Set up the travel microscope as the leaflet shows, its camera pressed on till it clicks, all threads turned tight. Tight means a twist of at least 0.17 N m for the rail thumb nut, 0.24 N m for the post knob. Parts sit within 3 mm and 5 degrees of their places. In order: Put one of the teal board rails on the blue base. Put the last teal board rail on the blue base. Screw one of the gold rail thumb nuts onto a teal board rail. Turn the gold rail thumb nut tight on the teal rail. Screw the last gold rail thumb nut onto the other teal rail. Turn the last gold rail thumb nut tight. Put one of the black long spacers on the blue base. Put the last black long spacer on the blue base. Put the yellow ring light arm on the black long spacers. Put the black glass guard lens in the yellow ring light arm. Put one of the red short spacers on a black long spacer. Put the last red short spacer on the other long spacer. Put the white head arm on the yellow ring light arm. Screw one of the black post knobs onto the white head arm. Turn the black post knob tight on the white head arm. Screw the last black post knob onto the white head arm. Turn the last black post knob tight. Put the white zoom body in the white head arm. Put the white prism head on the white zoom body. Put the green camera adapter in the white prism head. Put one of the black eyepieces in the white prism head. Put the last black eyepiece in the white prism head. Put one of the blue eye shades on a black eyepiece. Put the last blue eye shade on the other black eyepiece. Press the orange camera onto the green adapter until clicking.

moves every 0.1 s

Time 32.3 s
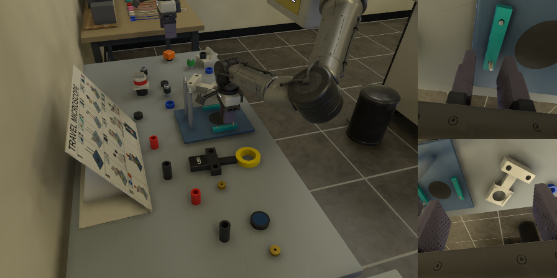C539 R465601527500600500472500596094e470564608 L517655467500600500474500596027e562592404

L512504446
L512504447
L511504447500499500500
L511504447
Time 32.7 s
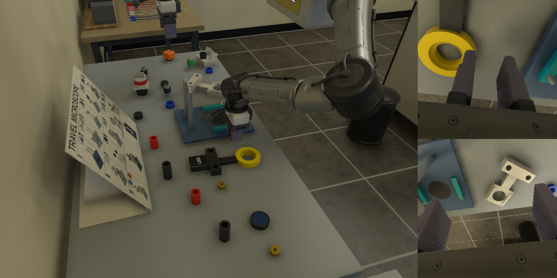C539 R465601527500600500472500596094e470564608 L522657445500600500473500596027e578583395

L511504447
L512504446
L512504447
L512503447
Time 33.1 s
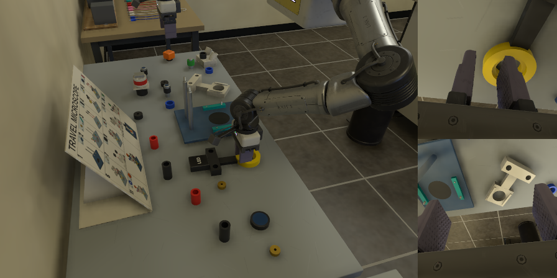C539 R465601527500600500472500596094e470564608 L528659422500600500473500596027e591574391

L511503447
L511504447
L511504447
L512504447
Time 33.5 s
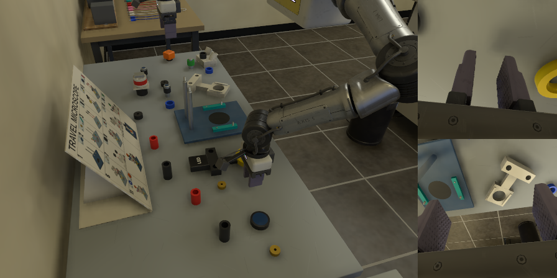C539 R465601527500600500472500596094e470564608 L533660400500600500473500596027e599569390

L512503447
L511503447e505493499
L511503447e501495499
L511504446500499500500
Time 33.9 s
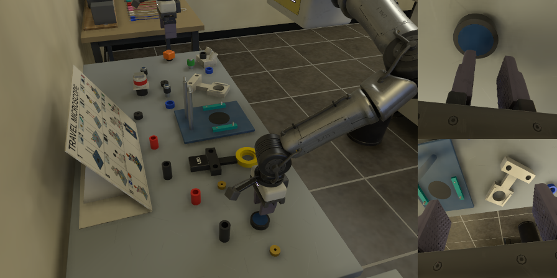C539 R465601527500600500472500596094e470564608 L538662377500600500473500596027e601566390

L512504448
L511504453
L509503459
L506502468
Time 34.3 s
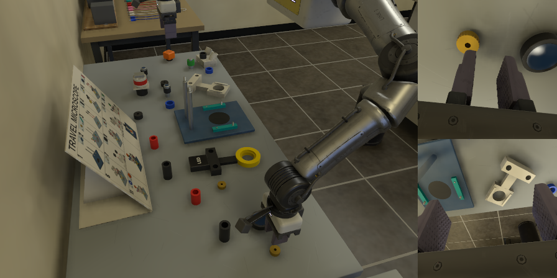C539 R465601527500600500472500596094e470564608 L542663358500600501472499596027e600568390

L504501478
L503501489
hold
hold
hold
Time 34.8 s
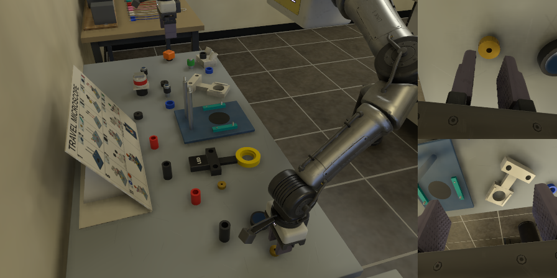C539 R465601527500600500472500596094e470564608 L543663354500600500472500596027e598569390

L500500500500500500514
hold
hold
hold
hold
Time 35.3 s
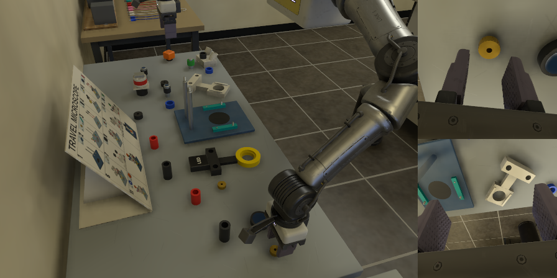C539 R465601527500600500472500596094e470564608 L543663354500600500472500596041e598569390

hold
L498505500
L495512499
L494517499
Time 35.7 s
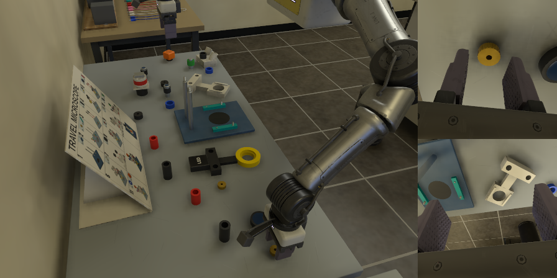C539 R465601527500600500472500596094e470564608 L542667354500600501472500596041e597571390

L495518499
L498513499
L500506500
hold
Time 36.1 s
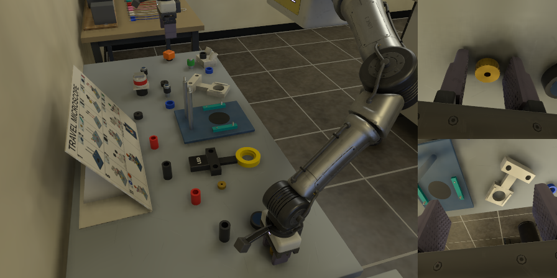C539 R465601527500600500472500596094e470564608 L541671354500600501472500596041e593575391

L500500500
hold
L500500500500500500479
hold
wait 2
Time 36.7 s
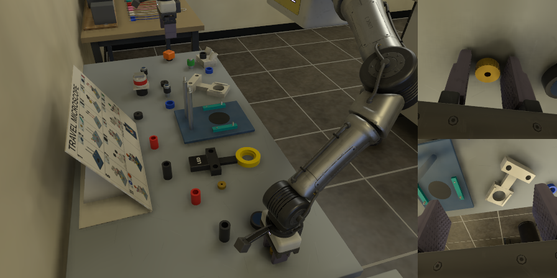C539 R465601527500600500472500596094e470564608 L541671354500600500472500596031e593575391

hold
hold
hold
hold
L499489502500499500500
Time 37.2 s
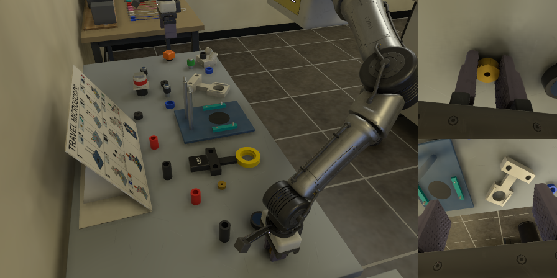C539 R465601527500600500472500596094e470564608 L541671354500600500472500596023e593575391

L498479508500497500500
L496478523499490500500
L494485541500483500500
L493490552500479500500
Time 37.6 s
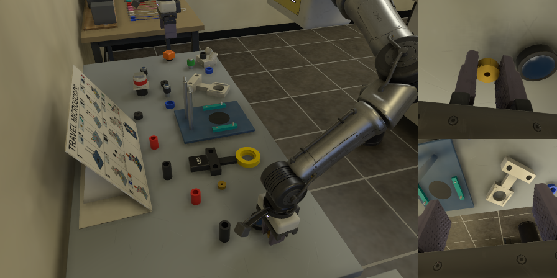C539 R465601527500600500472500596094e470564608 L539663363500600500459500591023e599568390

L492492554500478500500
L492492553501477500500
L492491553501477500500e501494499
L492491554500477500500
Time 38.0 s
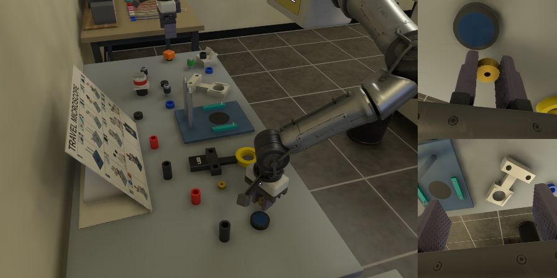C539 R465601527500600500472500596094e470564608 L536660382500600500435500576023e602565389

L492491554500477500500
L492493554501477500500
L492493554501477500500
L492495554501477500500
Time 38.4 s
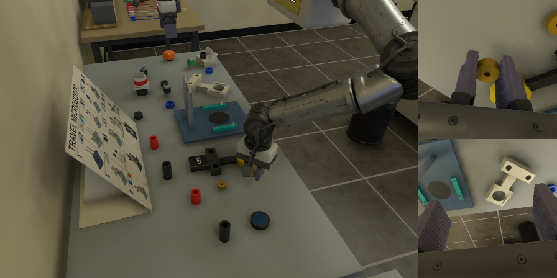C539 R465601527500600500472500596094e470564608 L532656408500600500412500548023e599567390

L492496554500477500500
L492498554500477500500
L492499554500477500500e476518505
L492499554501477500500
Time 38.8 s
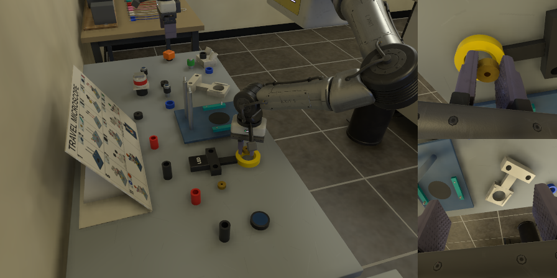C539 R465601527500600500472500596094e470564608 L529655431500600499401500517023e591574391

L491499554501478500500
L492500554500478500500
L492500554500478500500
L492501551500478500500e468528518
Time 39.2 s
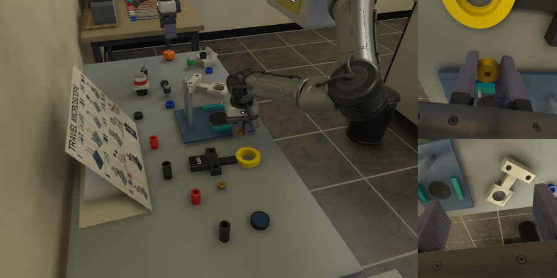C539 R465601527500600500472500596094e470564608 L525655453500600500401500485023e579585396

L493500547500480500500e470526519
L494501538500484500500e476523518
L495503531501487500500e490530520
L497506521501491500500e504535520
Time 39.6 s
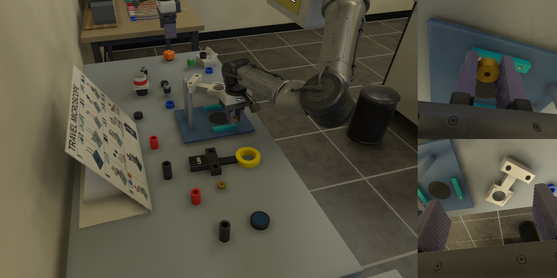C539 R465601527500600500472500596094e470564608 L522656470500600500408500461023e569597404

L499508513500494500500e509530517
L500507506e506517510
hold
hold
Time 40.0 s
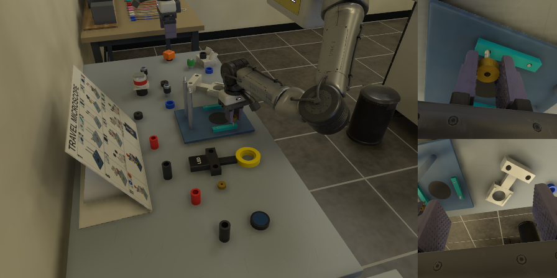C539 R465601527500600500472500596094e470564608 L522658474500600500410500456023e572605409

hold
L500504500
L500508500e506507504
L501509500e509510505
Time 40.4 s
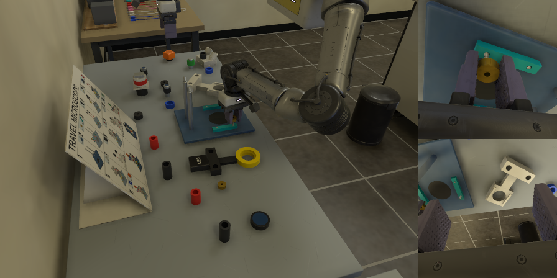C539 R465601527500600500472500596094e470564608 L522659474500600500410500456023e573606410

L501508500e508510505
L500508500e506508505
L499507500e506508505
L500504500
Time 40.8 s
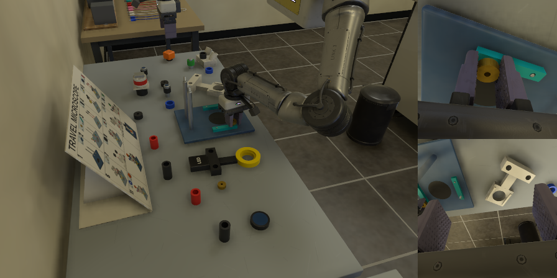C539 R465601527500600500472500596094e470564608 L522663474500600500410500457023e575610412

hold
hold
L500501500500521500500
L500501500500543500500
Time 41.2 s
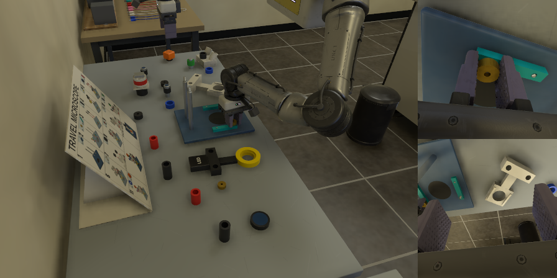C539 R465601527500600500472500596094e470564608 L522663474500600500406500466023e575610412

L500501500500553500500
L500501500500554501500e487484491
L500501500500554501500
L500501500500554500500
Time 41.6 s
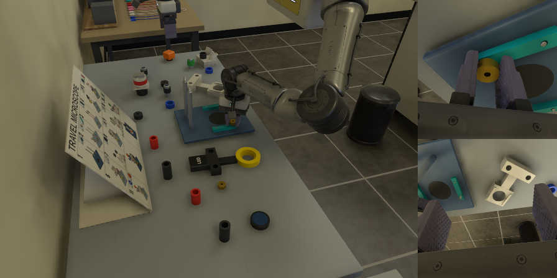C539 R465601527500600500472500596094e470564608 L522663474499600500409499542023e570604409

L500500500500554500500
L500500500500554500500e487485495
L500500500500553500500
L500500499500553500500
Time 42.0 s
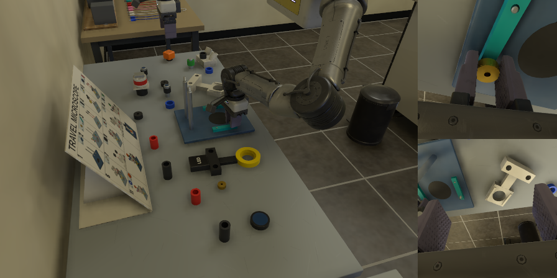C539 R465601527500600500472500596094e470564608 L522663474500600501456499590023e565598407

L500500499500554501500
L500500499499554501500e486485497
L500500499499554500500
L500500499500553500500
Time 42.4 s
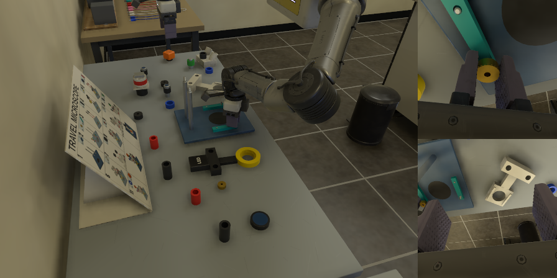C539 R465601527500600500472500596094e470564608 L522663474500600500540500592023e560592405

L500500499500554500500
L500500499499554500500e486486500
L500500499499554500500
L500500499500554500500
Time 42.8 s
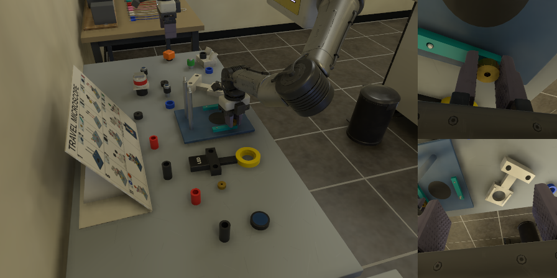C539 R465601527500600500472500596094e470564608 L522663474500600500593500537023e555587405

L500500499500554501500e486484501
L500500499500553501500
L500500499499553500500
L500500499499554500500
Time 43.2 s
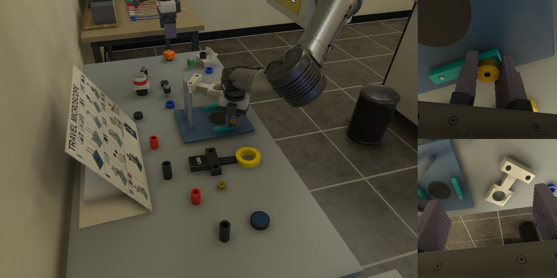C539 R465601527500600500472500596094e470564608 L522663474500600501592500461023e549580405

L500500499500554501500
L500500499500554501500e483482505
L500500499499554500500
L500500499499554500500e491491503
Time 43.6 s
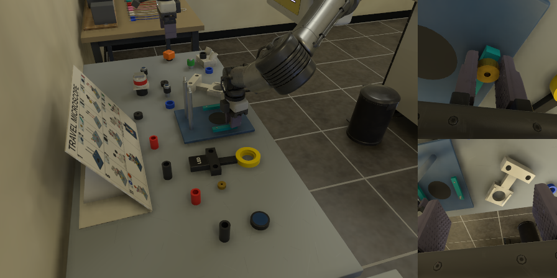C539 R465601527500600500472500596094e470564608 L522663474500600501547501412023e542573407

L500499499500553500500e502501499
L500499499500553501500e501501500
L500499499500554501500e499499501
L500499499500551500500
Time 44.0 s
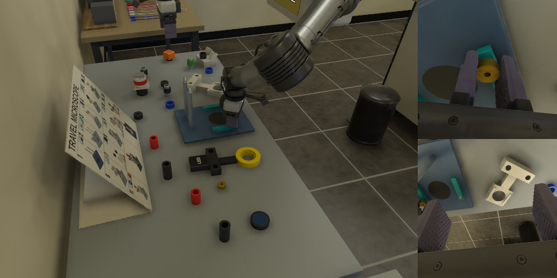C539 R465601527500600500472500596094e470564608 L522663474500600501462500407023e542573407

L500499499500532500500
L500499499499512500500
hold
hold
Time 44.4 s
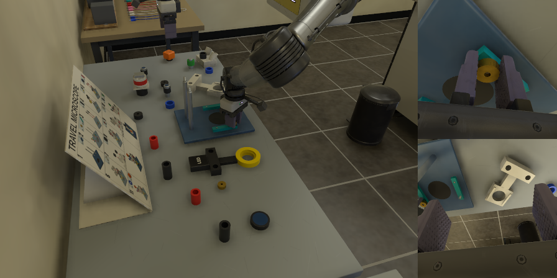C539 R465601527500600500472500596094e470564608 L522663474500600500437500422023e539571408

L500499499500499500509
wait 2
L500499499500500500500
hold
L500500501
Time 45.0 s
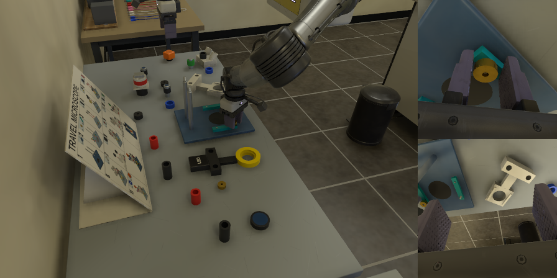C539 R465601527500600500472500596094e470564608 L522663473500600500437500422032e540571408

L500501502500496500500
L500500501500478500500
L500500500500458500500
L501500499500448500500
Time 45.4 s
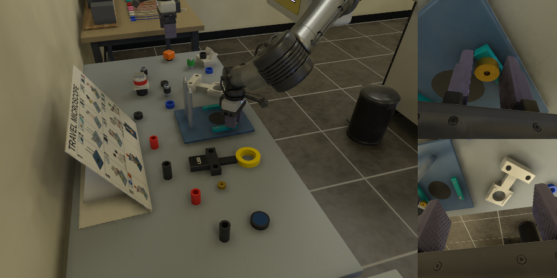C539 R465601527500600500472500596094e470564608 L522663474500600500464500407032e543574407

L500500500500446500500
L500500500500446500500
L500500500500446500500
L500500500500446500500
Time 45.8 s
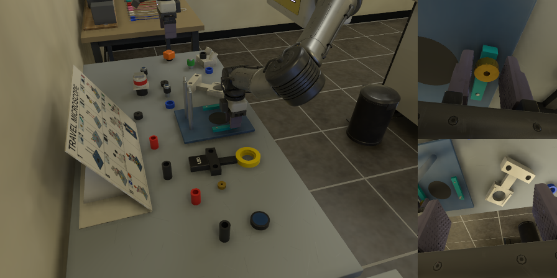C539 R465601527500600500472500596094e470564608 L522663474500600500540500408032e550581405

L500500500500446500500
L500501500500446500500
L500501500500446500500
L500500500500446500500e511512500
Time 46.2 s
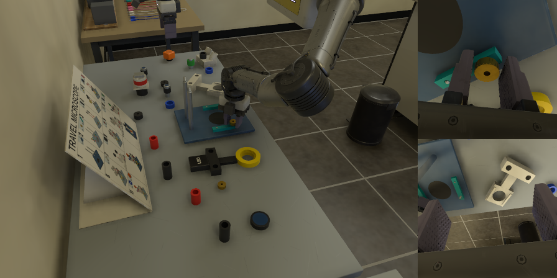C539 R465601527500600500472500596094e470564608 L522663474500600500593500463032e556588405

L500500500500446500500
L500500500500446500500
L500500500500446500500
L500500500500446500500
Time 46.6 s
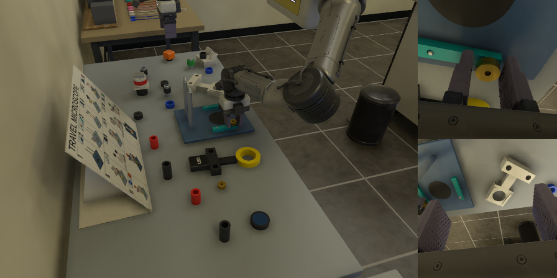C539 R465601527500600500472500596094e470564608 L522663474500600500592500540032e561594405

L500500500500446500500
L500500500500446500500e511511503
L500500500500446500500
L500500500500445500500
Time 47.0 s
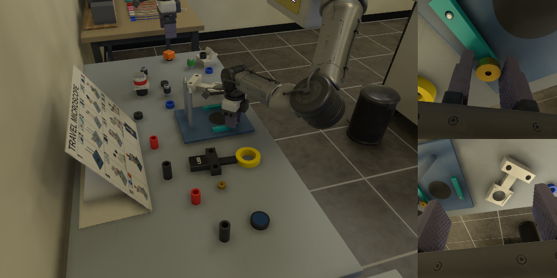C539 R465601527500600500472500596094e470563608 L522663473500600500537500593032e566599407

L500501501500445500500
L500500501500446500500e511513504
L500500500500446500500
L500500499500446500500
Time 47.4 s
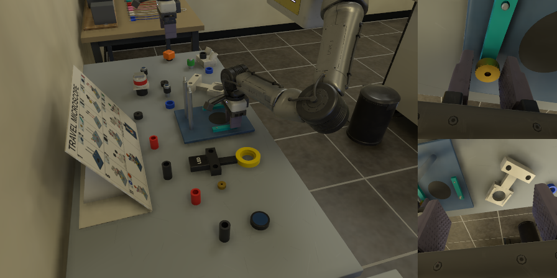C539 R465601527500600500472500596094e470564608 L522663474500600500460500592032e571605409

L500500500500446500500
L500500501500446500500e511513507
L500500501500446500500
L500500500500446500500
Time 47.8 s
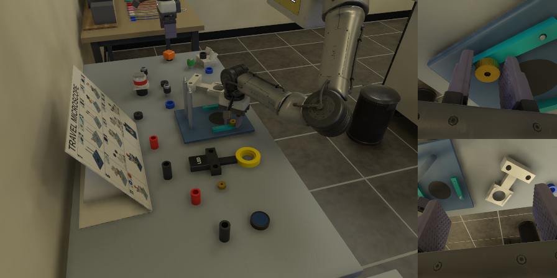C539 R465601527500600500472500596094e470564608 L522663474500600500411500545032e576611412

L500500500500450500500
L500501500500468500500
L500501500500487500500
hold
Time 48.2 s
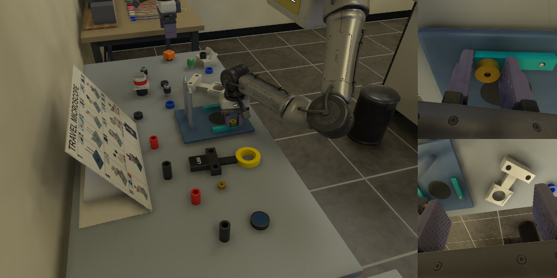C539 R465601527500600500472500596094e470564608 L522663474500600501401500488032e580615416

hold
L500499500500501500488
hold
hold
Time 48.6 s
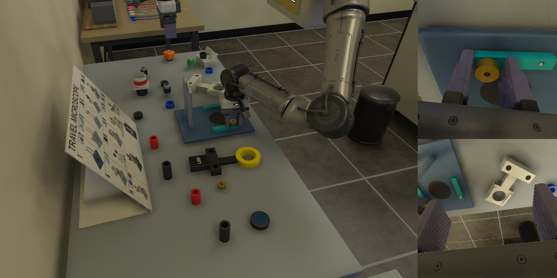C539 R465601527500600500472500596094e470564608 L522663474500600500401500489032e580615416

hold
hold
hold
L500501500500503500500
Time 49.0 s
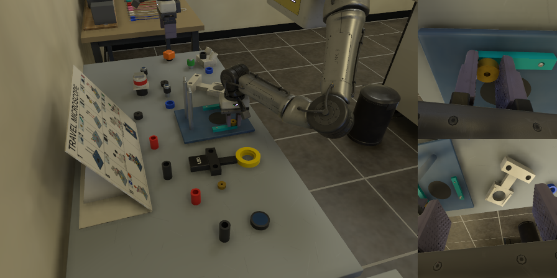C539 R465601527500600500472500596094e470564608 L522663474500600500401500489023e580615416

L500501500500521501500e493492494
L500501500500541501500
L500501500500552500500
L500500500500554500500
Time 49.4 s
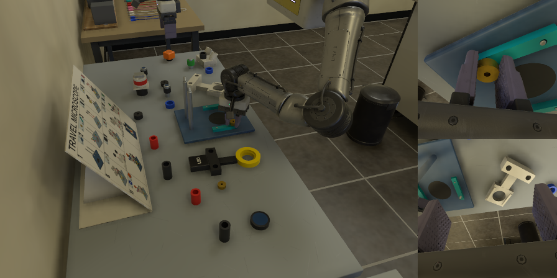C539 R465601527500600500472500596094e470564608 L522663474500600500407500537023e576611412

L500500500500554500500e486484491
L500501500500554500500
L501500500500554500500
L501500500500554501500
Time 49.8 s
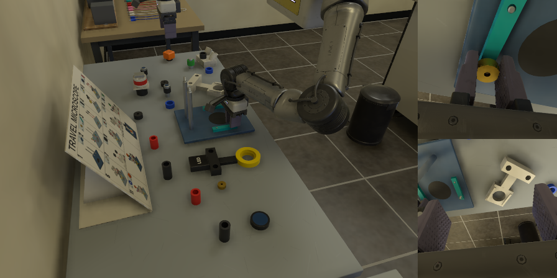C539 R465601527500600500472500596094e470564608 L522663474500600501469499595023e571605409

L501500500500554501500e487485494
L501500500499554500500
L501500499499553500500
L501501499500554500500
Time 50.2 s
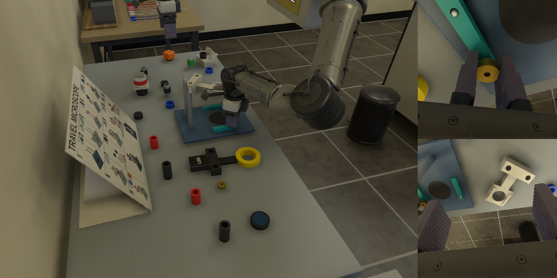C539 R465601527500600500472500596094e470564608 L522663474500600501545500590023e566599407

L501500499500554500500
L501500499499553500500e487485497
L501500499499554500500
L500500499500554500500
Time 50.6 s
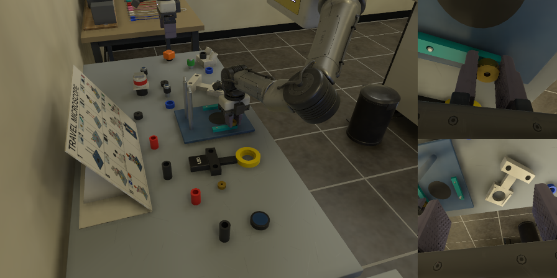C539 R465601527500600500472500596094e470564608 L522663474500600500595500532023e561593406

L500500499500554500500
L500500499500553501500
L500500499499553501500e486485499
L500500499499554501500
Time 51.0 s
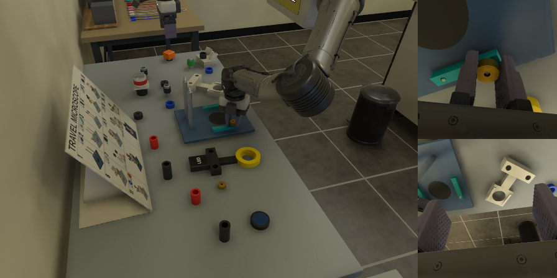C539 R465601527500600500472500596094e470564608 L522663474500600501594500466023e556588405

L500500499500554500500
L500500499500554500500
L499500499500554501500
L499500499499554501500
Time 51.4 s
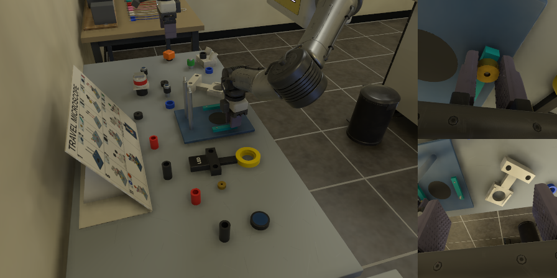C539 R465601527500600500472500596094e470564608 L522663474500600501533501406023e550582405

L499500499499554501500e482482504
L499500499500554500500
L499500499500553500500
L499500500500553501500
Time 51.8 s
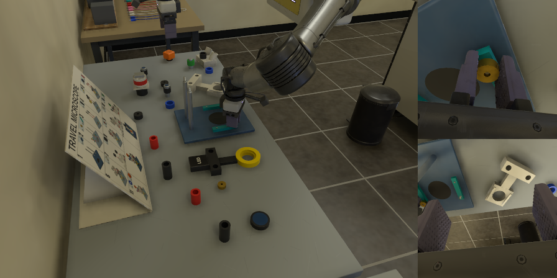C539 R465601527500600500472500596094e470564608 L522663474500600501458501409023e543574407

L499500500500554501500
L499500500500551501500
L499500500499532500500
L500500500499512500500
